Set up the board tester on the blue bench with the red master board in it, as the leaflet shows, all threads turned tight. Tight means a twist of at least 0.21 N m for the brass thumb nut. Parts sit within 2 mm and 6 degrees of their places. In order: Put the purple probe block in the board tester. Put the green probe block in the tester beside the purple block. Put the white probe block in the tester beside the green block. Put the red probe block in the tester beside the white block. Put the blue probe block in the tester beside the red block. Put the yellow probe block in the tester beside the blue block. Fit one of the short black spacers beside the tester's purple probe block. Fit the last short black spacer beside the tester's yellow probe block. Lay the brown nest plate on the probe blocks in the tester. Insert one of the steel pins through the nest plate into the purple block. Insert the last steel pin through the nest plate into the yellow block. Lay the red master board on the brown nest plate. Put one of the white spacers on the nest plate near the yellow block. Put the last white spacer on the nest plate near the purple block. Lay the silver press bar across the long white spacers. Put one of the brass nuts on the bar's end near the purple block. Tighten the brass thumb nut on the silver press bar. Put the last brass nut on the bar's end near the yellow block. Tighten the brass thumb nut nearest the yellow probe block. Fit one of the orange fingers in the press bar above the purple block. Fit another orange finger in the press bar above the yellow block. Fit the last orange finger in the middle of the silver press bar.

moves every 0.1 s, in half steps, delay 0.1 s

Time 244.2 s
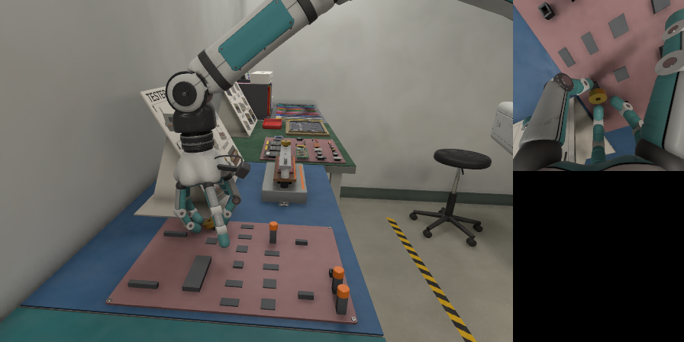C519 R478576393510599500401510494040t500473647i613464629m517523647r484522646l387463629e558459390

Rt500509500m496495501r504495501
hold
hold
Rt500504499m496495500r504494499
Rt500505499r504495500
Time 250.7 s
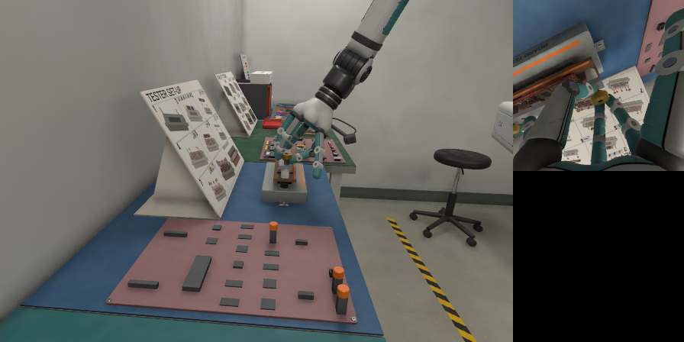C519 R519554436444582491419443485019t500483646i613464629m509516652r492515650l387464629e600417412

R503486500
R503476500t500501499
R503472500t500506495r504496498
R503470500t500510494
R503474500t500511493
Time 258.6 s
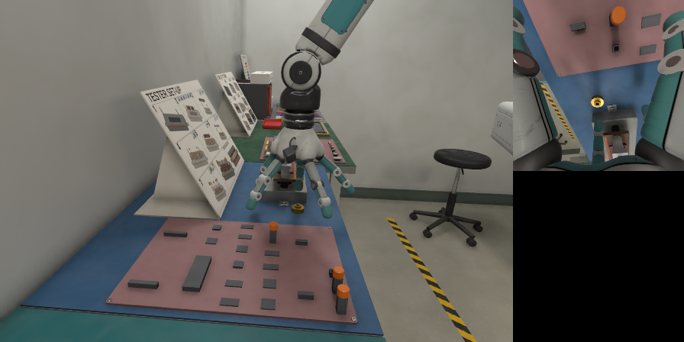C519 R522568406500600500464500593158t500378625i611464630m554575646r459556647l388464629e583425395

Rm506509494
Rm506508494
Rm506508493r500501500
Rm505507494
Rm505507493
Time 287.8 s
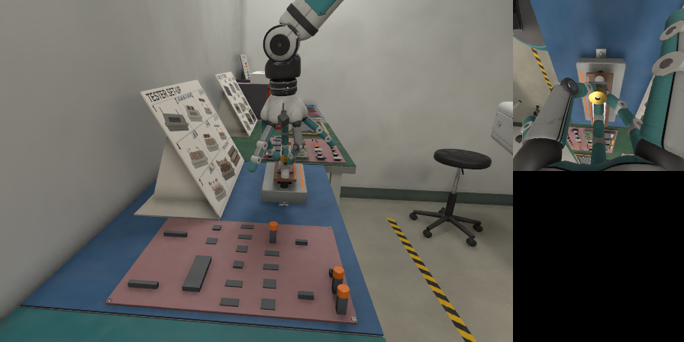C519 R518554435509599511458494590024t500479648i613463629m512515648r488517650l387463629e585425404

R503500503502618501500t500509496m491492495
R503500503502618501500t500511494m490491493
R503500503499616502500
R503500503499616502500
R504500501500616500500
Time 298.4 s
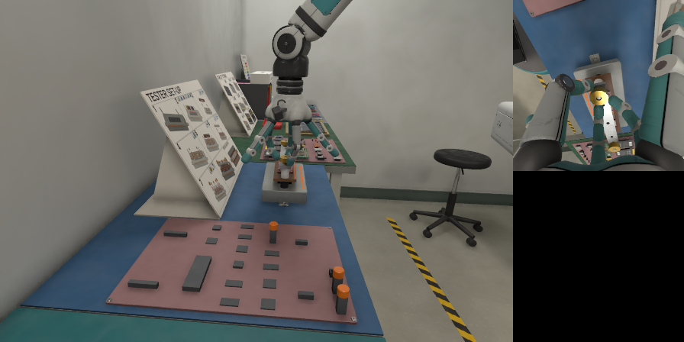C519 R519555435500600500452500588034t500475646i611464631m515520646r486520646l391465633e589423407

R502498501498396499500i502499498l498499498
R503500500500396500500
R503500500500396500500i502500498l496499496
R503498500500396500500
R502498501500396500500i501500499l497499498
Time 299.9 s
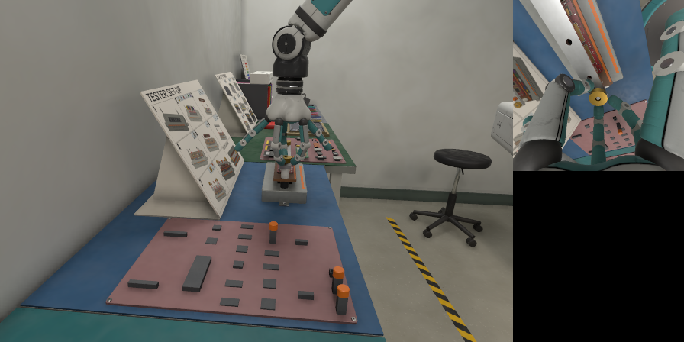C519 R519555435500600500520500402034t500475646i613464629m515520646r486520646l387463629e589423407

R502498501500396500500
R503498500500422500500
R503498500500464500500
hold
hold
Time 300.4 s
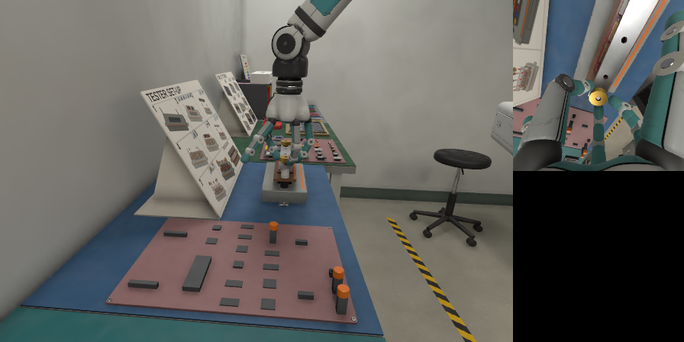C519 R519555435500600500581500441034t500475646i613464629m515520646r486520646l387463629e588423407

Rt500501500m499499500r500499500
R502498501500502500500t500504500m497497500r502497500
R502498501500504500500
R504498501499506502500t500504500m498497500r502497500
R504498501499510502500t500502499m499499499r501499499
R503498500500520500500t500507496i496501503m496495497r503495497l504501504
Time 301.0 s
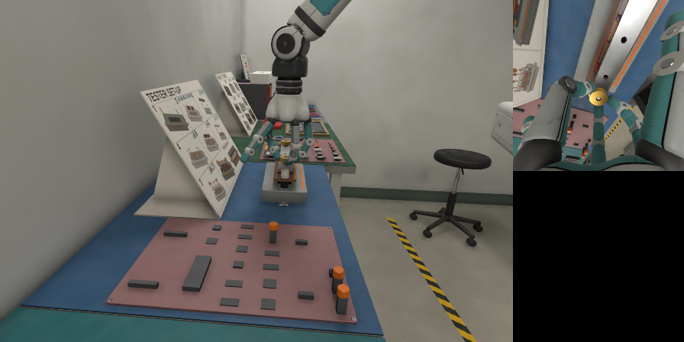C519 R519555435500600500580500439028t500478647i613464629m513518646r487518646l387463629e589423407

R502498501500552500500t500512493i494502505m494492495r506492495l506502505
R502498501500586500500t500513493i494502505m493491495r506491495l506502505
R503498500500602500500t500514492i494502505m492490493r506490494l506502505
R503498500500604500500t500515492i494502505m492489493r507489494l506502505
R503496500500602500500i494502504m492488493l506502505
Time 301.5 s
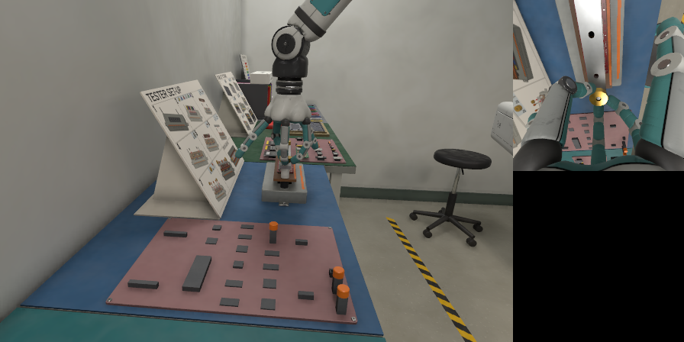C519 R519555435500600500534500406024t500480645i606466635m512517645r489516645l394466635e588423407

R504496501500602500500i494502504l506502504
R504498501500584500500i493502504r507490494l505502503
R502496501500556500500i493502504m493489494l504501502
R502496501500540500500i493502504m494489494r507491494l505502503
R503498500500534500500t500514492i494502503l505502503
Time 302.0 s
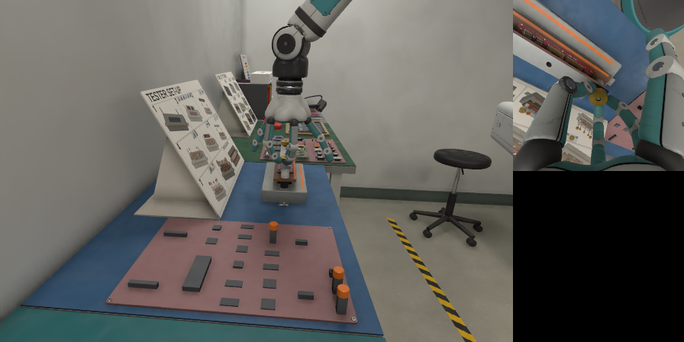C519 R519555435500600500453500412024t500480645i595469642m512517646r489516645l403468641e588423407

R503498500500534500500i495502503l505502503
R503496500500534500500
R503496500500550500500
R504498501500578500500
R503498500500596500500
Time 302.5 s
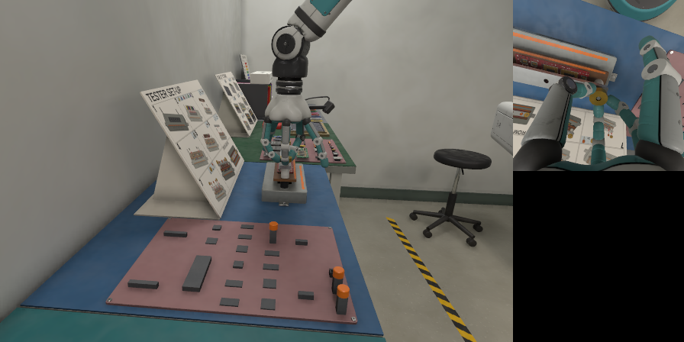C519 R519555435500600500426500433024t500480645i590471645m512517646r489516645l408470644e588423407

R503496500500602500500
R503496500500604500500t500513493r505491495l501500500
R503496500500604500500
R503496500500604500500
R503496500500604500500l502500501
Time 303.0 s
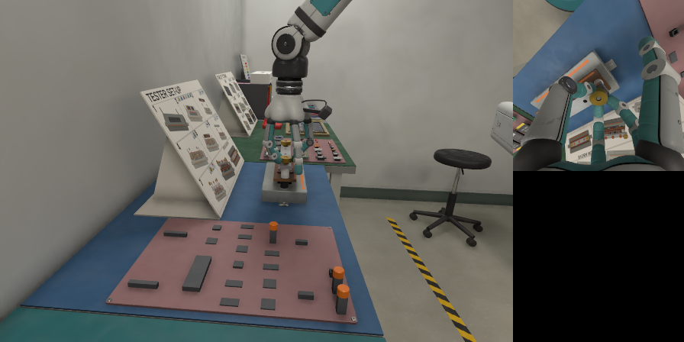C519 R519555435500600500402500520024t500480645i589471645m512517646r489516645l409471644e588423407

R503496500500604500500
R503496500500604500500
R502496501500604500500
R502496501500602500500
R503496500500602500500
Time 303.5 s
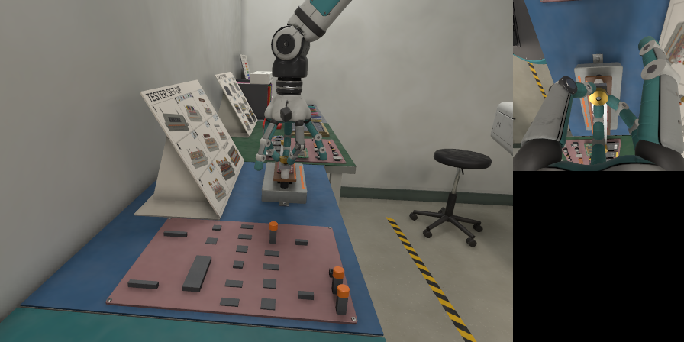C519 R519555435501600500470500596024t500480645i589471645m512517646r489516645l411471645e588423407

R503496500500604500500
R503496500502604501500
R502496501502604501500
R502496501500604500500
R502496501499604502500
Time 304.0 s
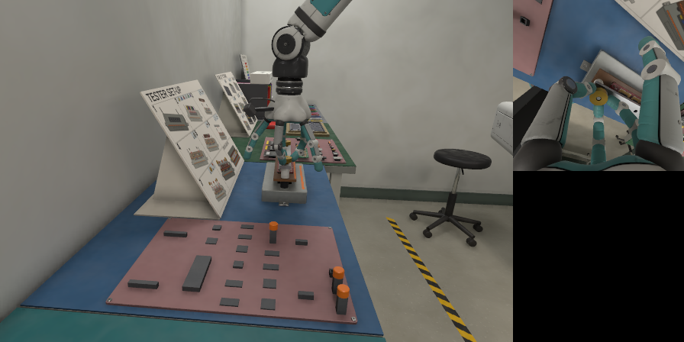C519 R519555435500600500554500584024t500480645i589471645m512517646r489516645l411471645e588423407

R502496501502604501500
R503496500500604500500
R503496500500604500500
R503496503500580500500
R502496501500538500500
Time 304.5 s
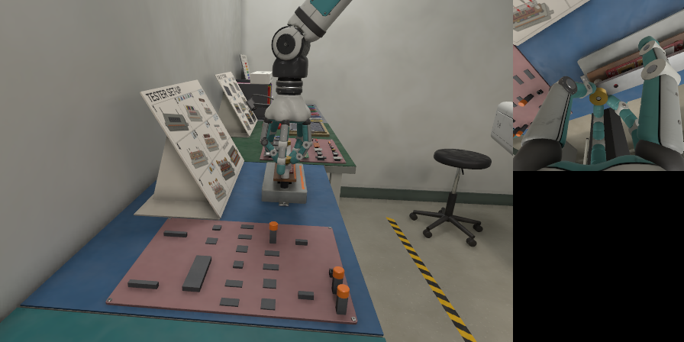C519 R519555435500600500600500495024t500480645i589471645m512517646r489516645l411471645e588423407

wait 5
R502494501
hold
hold
Rt500510495m496492495r504494496
R503494503502498501500t500503499m499497499r501498499
R504494501502496501500t500499500m500501500r500501500
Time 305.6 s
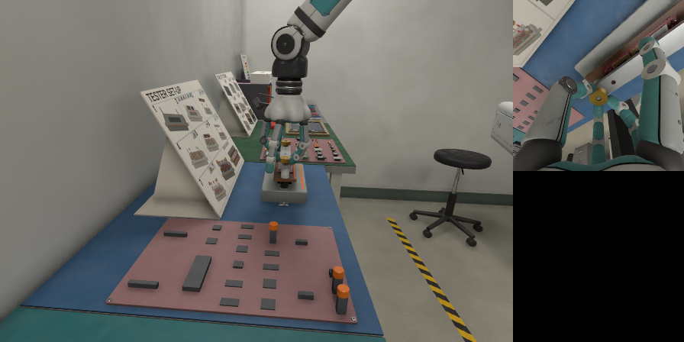C519 R519555435500600500599500486025t500480646i589471645m512517646r488516645l411471645e588423407

R503496500500486500500
R502496501500452500500t500500499m501501499r500501499
R502498501500416500500t500499500m501500500r499501500
R503498500500398500500t500498500m501501500r499501500
R504500501498396499500
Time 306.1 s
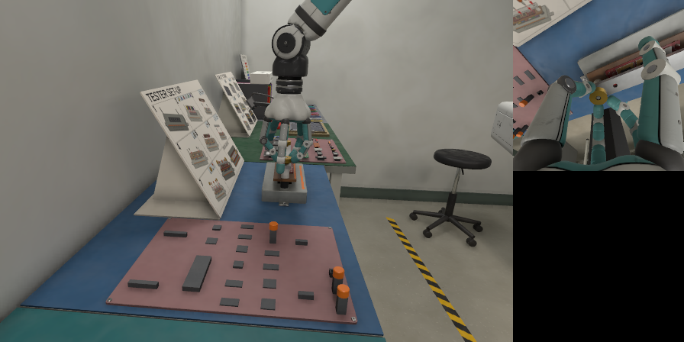C519 R519555435500600500595500530029t500478646i589471645m513518646r487518646l411471645e589423407

R503500503498396499500
R502500501499396502500i508497496m501501500r500501500l492498496
R503498500499396502500t500499500i513495492r499502500l487496492
R503498500500396500500t500498501i516495490r499502501l487496492
R503498500500396500500i512496491l487496491
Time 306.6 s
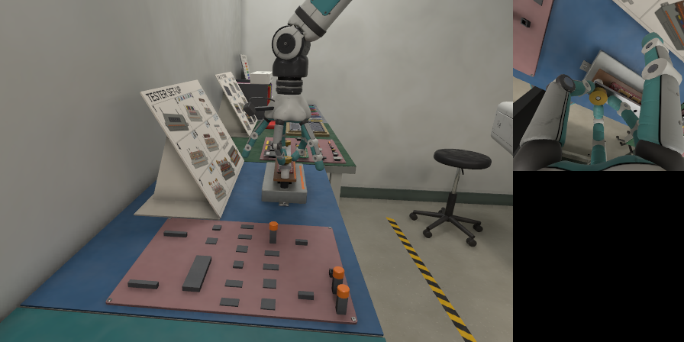C519 R519555435500600500528500596032t500476646i598468640m514520646r486519646l402468641e589423407

R503498500500396500500i510497492m501501501r499501501l489497492
R503498503500396500500i507498494l491497493
R502498501500396500500i505498496
R502498501500396500500
R503498500500396500500l499500499
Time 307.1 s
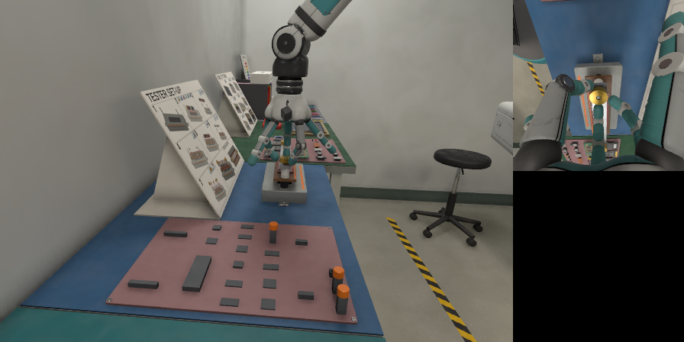C519 R519555435500600500436500577035t500475647i612464630m515521647r485520647l388464630e588423407

R503498500500396500500
R502498501500396500500
R502498501500396500500l498499498
R503500500500398500500
R503500500500398500500i500500499
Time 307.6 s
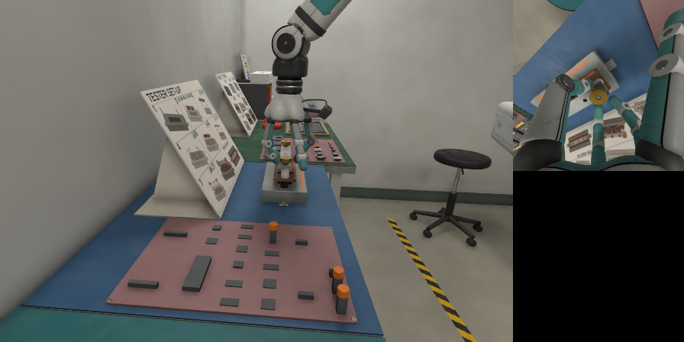C519 R519555435500600500400500499035t500475647i612463630m515521647r485520647l389464631e589423407

R502498501500396500500
R502498501500396500500i501500499
R504498501500396500500
R504498501500396500500i502499498
R502498501500396500500i504499496
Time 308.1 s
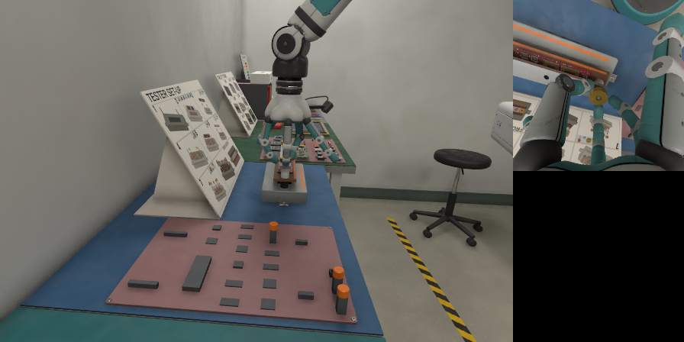C519 R519555435500600500452500412035t500475647i610464632m515521647r485520647l387463629e589423407

R502498501500396500500i503499497
R503498500500396500500
R503498500500396500500i503499497
R503498500500396500500
R502498501500396500500
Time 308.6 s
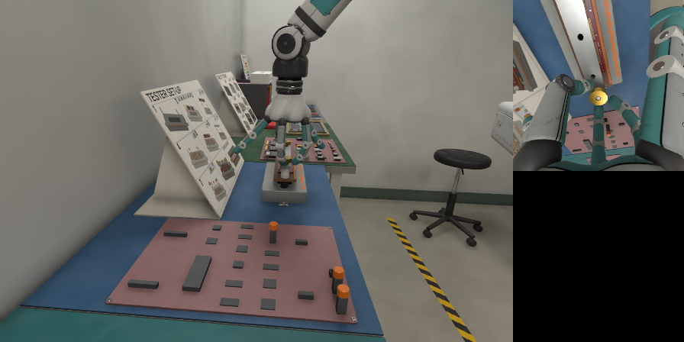C519 R519555435500600500546500411035t500475647i611464631m515521647r485520647l387463629e588423407

R502498501500424500500
R502498501499466502500
hold
R504498501500500500500
hold
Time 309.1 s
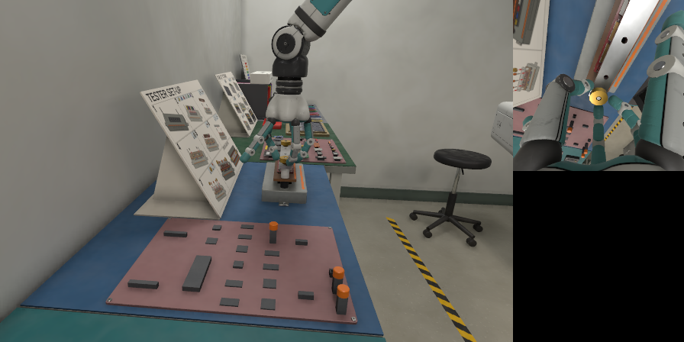C519 R519555435500600500580500440035t500475647i611464631m515521647r485520647l387463629e588423407

Rt500501500i501499498m500499500
Rt500504500m497496500r502497500
R502498501500502500500t500505500r503496500
Rt500504500i503499497m497496500r503496500
R503498500500504500500t500504498i503499497m498497498r502497498l501500500
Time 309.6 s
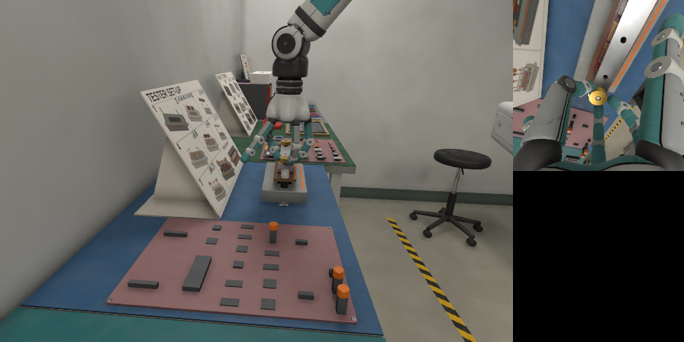C519 R519555435500600500580500440029t500478647i609464633m513518647r486519647l387463629e588423407

R503498500500508500500t500507497i501500499m496495497r504495497l503501503
R502498501500514500500t500507496i497502503m496495497r504495497l506502506
R502498501502538501500t500508496i495502504l507502506
R503498500502574501500i495502504m495495497r503494497l507502505
R503496500499596502500i495501503m495494497l506502504
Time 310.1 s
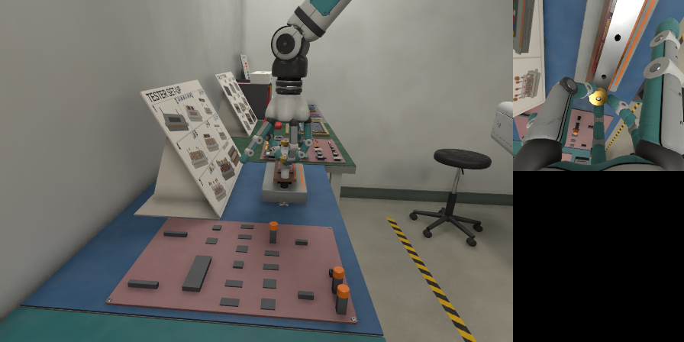C519 R519555435500600500569500428024t500481646i606466636m512516646r488517646l393465635e588423407

R503498500499602502500i495502504l505502503
R502498501500604500500i495502504l506502504
R502496501500604500500i495502503l506502504
R502496501500604500500i499500500l507502504
R502498501500604500500
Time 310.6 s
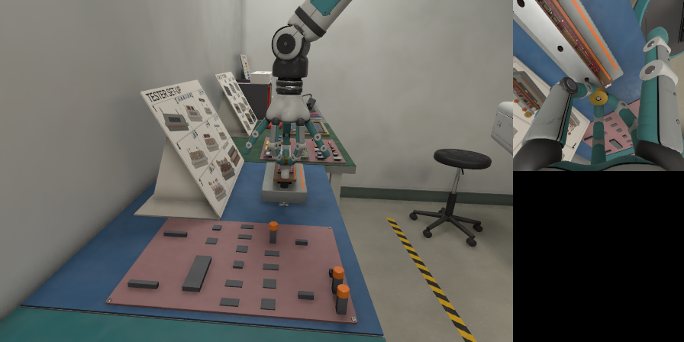C519 R519555435500600500474500404024t500481646i597469642m512516646r488517646l404469642e588423407

R502498501500602500500i498501501m495495497
R502496501500602500500i495502503l503501501
R502496501500604500500
R502498501500604500500t500507497i496501502l503501501
R503496500500604500500
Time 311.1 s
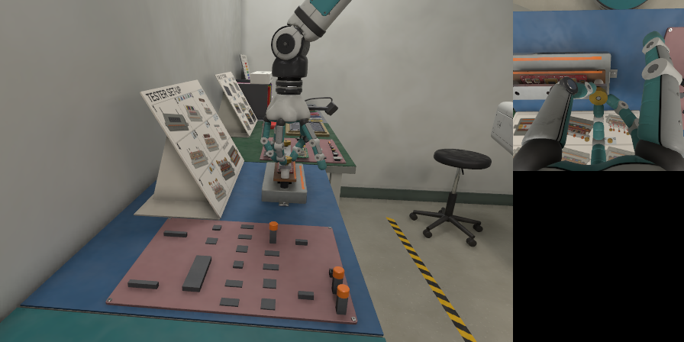C519 R519555435500600500409500458024t500480646i594470643m512516646r488517646l409470644e588423407

R503496500500604500500
R503498503500604500500t500507497i498501501m495496497r502496498
R503498503500602500500t500506497
R503496500500602500500m495497497
R503496500500604500500i498500500
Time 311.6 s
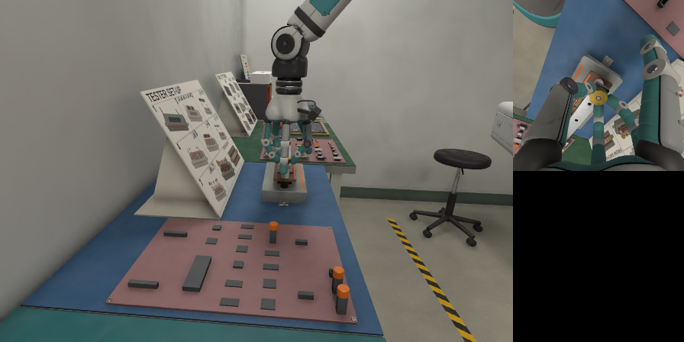C519 R519555435500600500414501551024t500480646i591471645m512516646r488517646l411471645e588423407

R503498503500604500500
R503496503500604500500i499500500
R504496501502604501500
R504496501502586501500
R503496500500558500500
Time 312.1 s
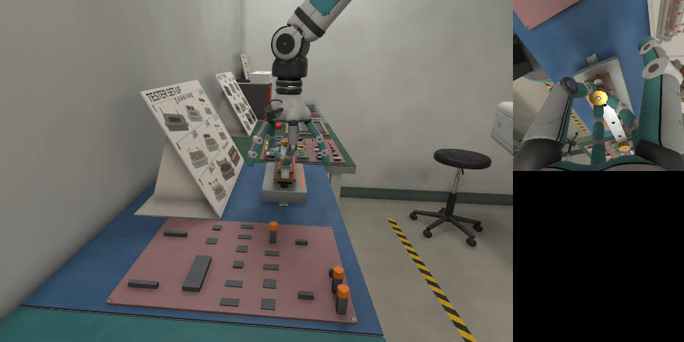C519 R519555435500600500502500600024t500480646i589471645m512516646r488517646l411471645e589423407

R502496501500540500500
R503496503500534500500
R504496501500534500500
R503496500500534500500t500507497m495495497r503495498
R503496500500548500500t500507496
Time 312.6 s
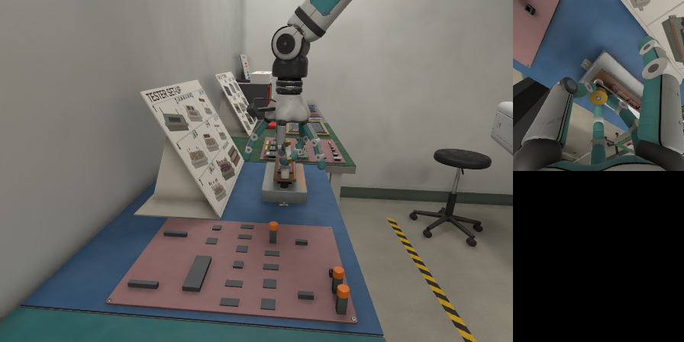C519 R519555435500600500536500593024t500480646i589471645m512516646r488517646l411471645e588423407

R504496501500574500500
R504496501500594500500
R503496500500602500500
R502496501502604501500
R502496501502604501500
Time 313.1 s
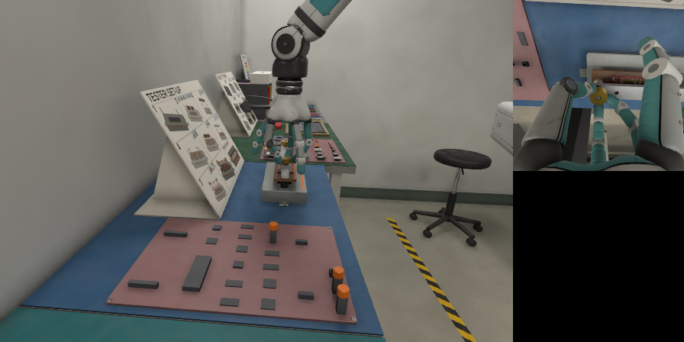C519 R519555435500600500588500547024t500480646i589471645m512516646r488516646l411471645e588423407

R503496500500594500500
R503496500500556500500
hold
R503496500500502500500
hold
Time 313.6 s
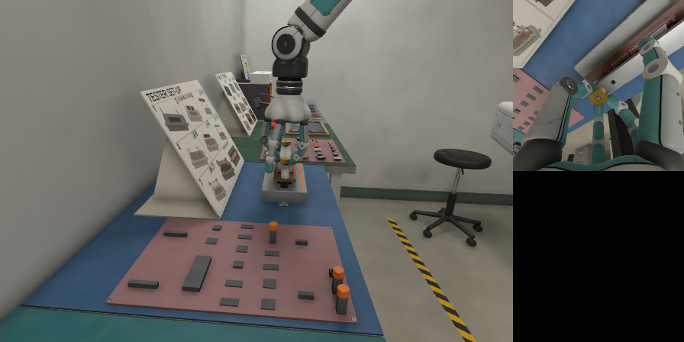C519 R519555435500600500599500485024t500480646i589471645m512516646r488516646l411471645e588423407

Rt500505498m496497498r502497498
Rt500501499m499499499r501499499
R502496501499498502500t500499500m500501500r500501500
R502496501499494502500m500501500r499501500
R502498501500482500500t500499500m500501500
R503498500500448500500m501501500r499501500
R503498500500414500500t500497500m502502500r498502500
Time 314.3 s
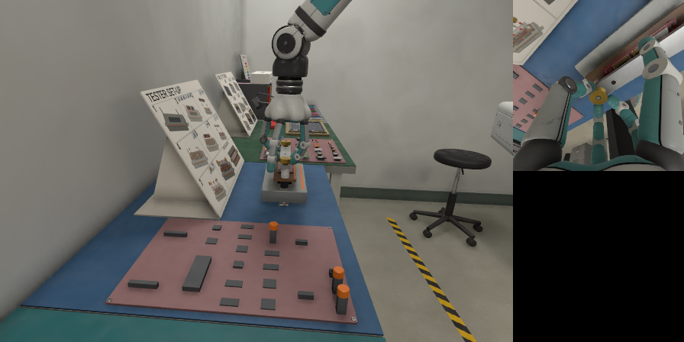C519 R519555435500600500600500497028t500478646i589471645m513518647r487518647l411471645e588423407

R504498501500398500500
R503500503500396500500
R502500501499396502500t500499500i511497494m501501500r499501500l489497494
R502498501499396502500t500499500i516495491r500501500l484495491
R503498500500396500500m500501500
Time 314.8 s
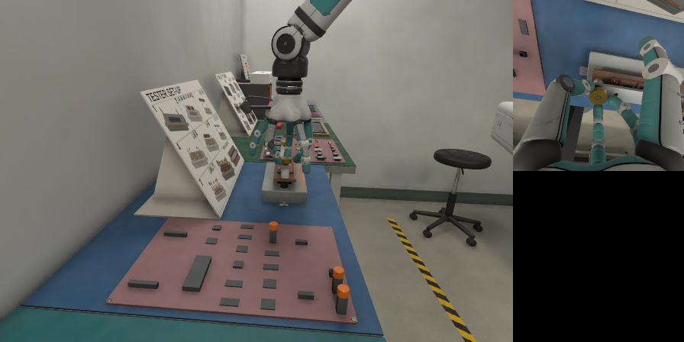C519 R519555435500600500569500573033t500476646i591470644m515519647r485520647l409470644e588423407

R503498500500396500500i512496492m500501500l488496491
R503500500500396500500i509497492l491497492
R502500501500396500500i507498494l493498494
R502498501500396500500
R502498501500396500500l498499498
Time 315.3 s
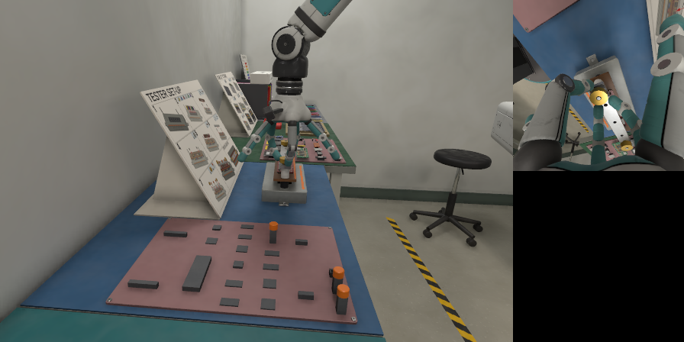C519 R519555435500600500469500595034t500475646i611464631m515521647r485520647l389464630e588423407

R504498501500396500500i501499499
R503498500500396500500
R502498501498396499500
R502498501498396499500
R502500501500396500500
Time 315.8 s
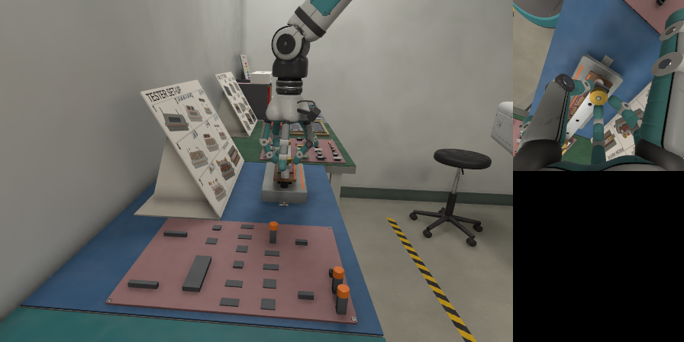C519 R519555435501600500404501527034t500475646i613463629m515521647r485520647l388463629e588423407

R503498500500396500500
R503498500500396500500
R503498500499396502500
R504498501500396500500
R503498503500396500500
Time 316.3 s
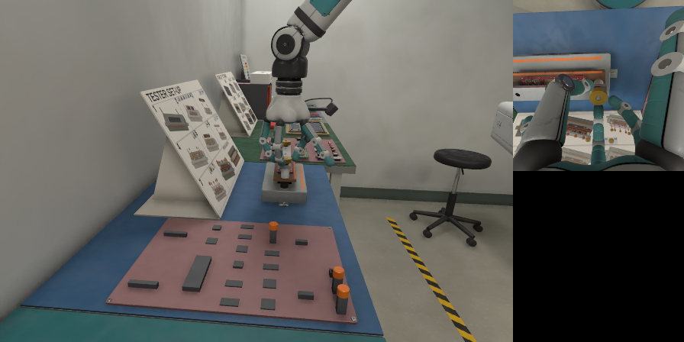C519 R519555435500600500424500435034t500475646i613463629m515521647r485520647l388463629e588423407

R502498501500396500500
R502498501500396500500
R503498500500396500500
R503498500500396500500
R503498500500396500500
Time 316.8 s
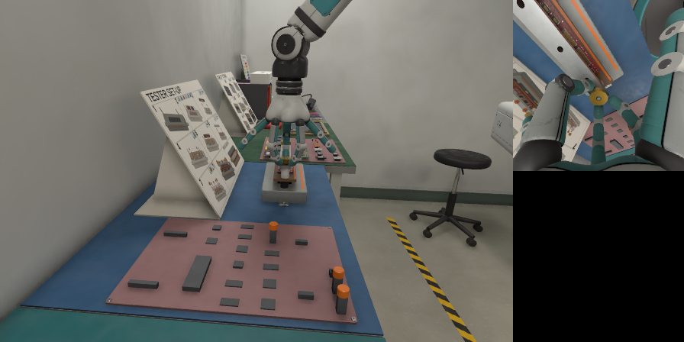C519 R519555435500600500502500400034t500475646i613463629m515521647r485520647l388463629e588423407

R502498501500396500500
R502498501499420502500
R502498501499460502500
R504498501500490500500
hold
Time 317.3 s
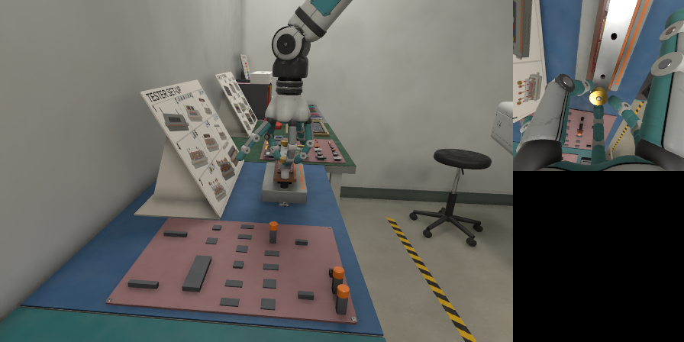C519 R519555435500600500570500429034t500475646i613463629m515521647r485520647l388463629e588423407

hold
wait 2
R502500501
hold
R503500500
hold
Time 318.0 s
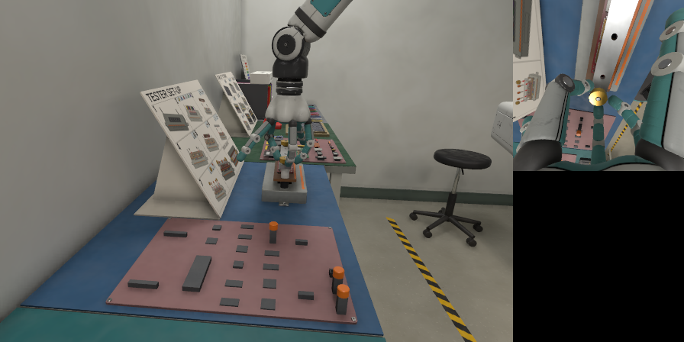C519 R519556435500600500570500429034t500475646i613463629m515521647r485520647l388463629e588423407

hold
Rt500501500m499498500r501498500
R502498501500502500500t500505500m497496500r503496500
R502498501500504500500t500508500m495493500r505493500
R503498500500506500500t500510500m494491500r506492500
R503498500500510500500t500499500m497495500r500500499
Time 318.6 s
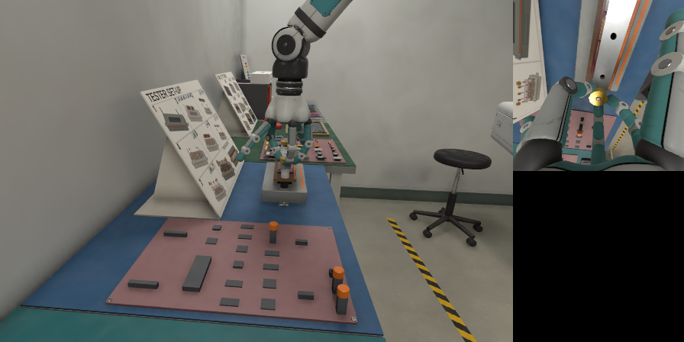C519 R519555435500600500569500427025t500480647i613463629m512517647r488517648l388463629e588423407

R503500500500520500500t500508495i498501502m495494495r505493495l502501502
R502500501500550500500t500518489i495502504m490488490r510486490l504502503
R502498501500582500500i494502505r509487492l506502505
R502498501500598500500t500518489i494502505m489488490r509486491l506502505
R502498501502602501500t500520488i494502505m488486489r510485490l506502505
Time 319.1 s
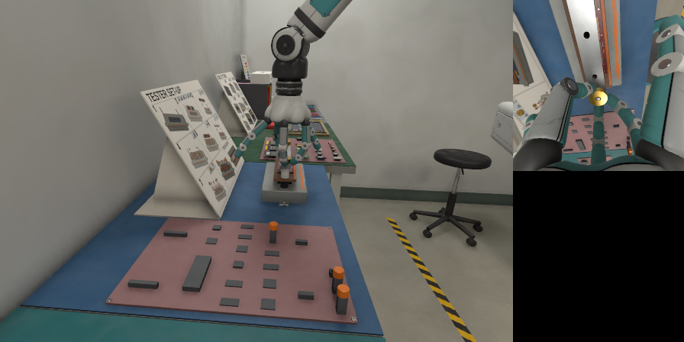C519 R519556435501600500520500402022t500481646i607465634m512515647r489516646l393465634e588423407

R503496500502602501500t500522486i494502505m487485488r512483488l506502504
R503496500500602500500i494502504m486484487r512482487l506502504
R502496501500602500500t500522485i494502504l506502504
R502496501500602500500i494502504l505502503
R503496500502602501500t500522486i493502504r512482488l505502503
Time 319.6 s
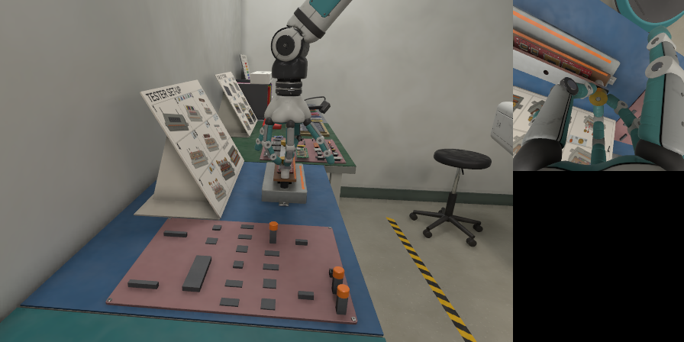C519 R519556435501600500438501421022t500481646i599468640m512515646r489516646l401468639e588423407

R504496501502602501500l505502503
R504496501500600500500
R502496501499600502500i496501502m486484487l504501502
R502496501500602500500i496502502l504501502
R504496501500600500500
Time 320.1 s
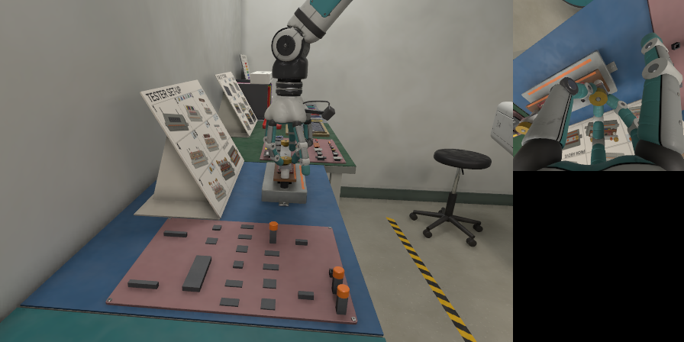C519 R519556435500600500400500504022t500481646i592470644m512515646r489516646l407470643e588423407

R504496501500580500500m485484487l503501502
R504496501500562500500
R503496500500552500500
R503496500500550500500
R504496501500550500500
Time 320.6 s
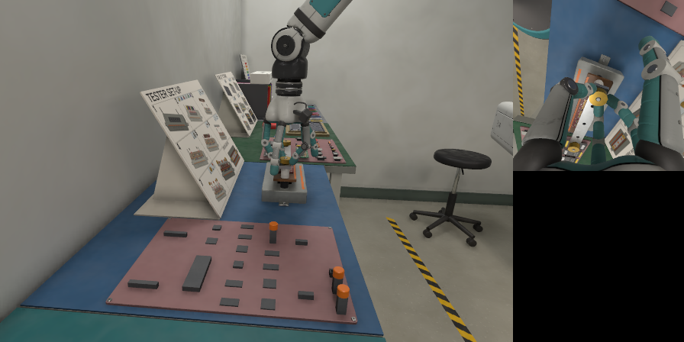C519 R519556435500600500427500568022t500482646i590471645m512515646r489516646l411471645e588423407

R504496501499552502500t500517491i498500501m487488491r509486491l501500501
R504496501499552502500t500516491i499500500m487489491
R503496500500552500500t500519489m486487489r510484490l501500500
R502496501500550500500t500521487m484485487r510482488
R502496501500550500500t500522486m483485487r510481488
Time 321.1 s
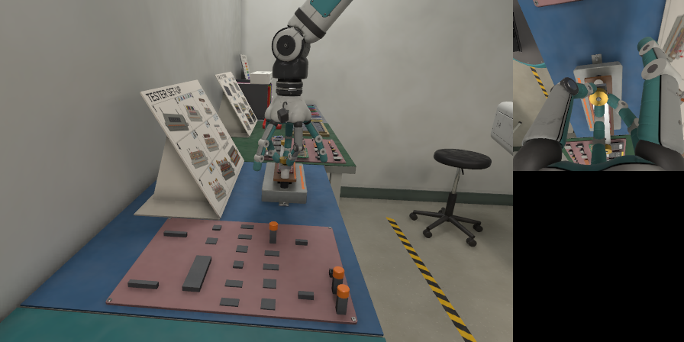C519 R519556435500600500467500594022t500481646i588471645m513515647r490517646l412471645e588423407

R503496500500552500500l499500500
R503496500500552500500m482485487
R502496501500552500500
R502496501500552500500
R502496501499552502500t501522486m481486486r508480488
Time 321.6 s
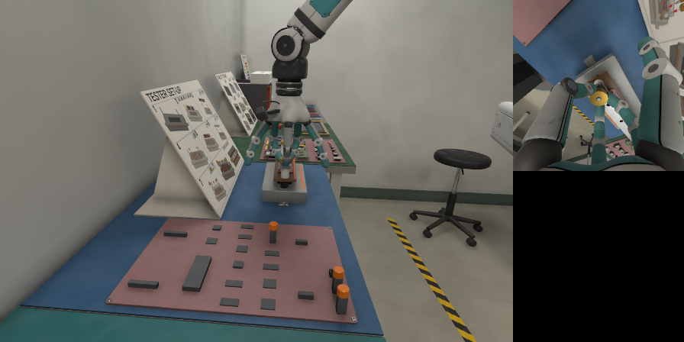C519 R519556435501600500509500600022t500482646i589471645m514514647r491517646l411471645e588423407

R502496501499552502500
R503496503500552500500t501522486m479487486r507479488
R503496503500550500500
R502496501500538500500
R502498501500490500500t501522486m477489486r504477488
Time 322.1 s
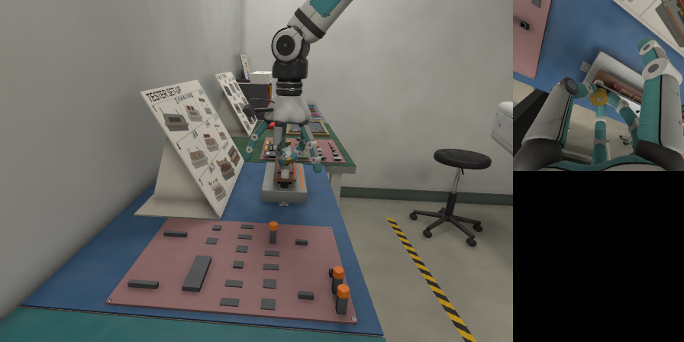C519 R519556435500600499554501584023t500481646i589471645m516513646r493518646l411471645e588423407

hold
Rt501522486m478488486
Rt501522486m480488487r508479487
Rt501522486
Rt501516491m486490491r507485492
Rt500505498m495497498r502495498
Rt500499500m500501500r499500500
Rr499500500
Rt500500499m499501499
Rt500500499m499501499r499500499
Rt500497499i502499499m501503499r497503499l498499499
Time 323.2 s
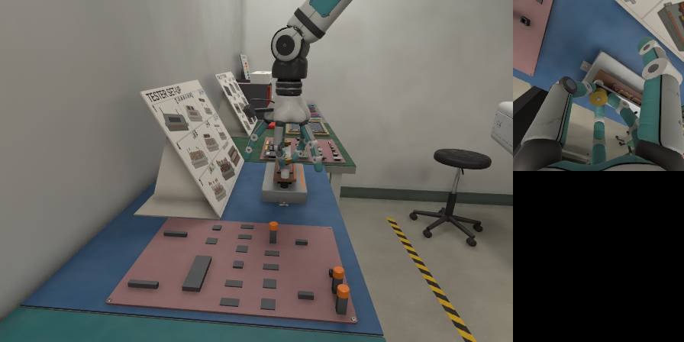C519 R519556435500600499545500589027t500479646i589471645m515516646r489518647l411471645e588424407

Rt500494500i510497495m502506500r495504499l490497495
Rt500494501i516495491m502506500r496503500l486495491
Rt500497501i516495490m501503501l487496492
R503494500i513496490l488496491
R504478501i509497493m499500500l490497492
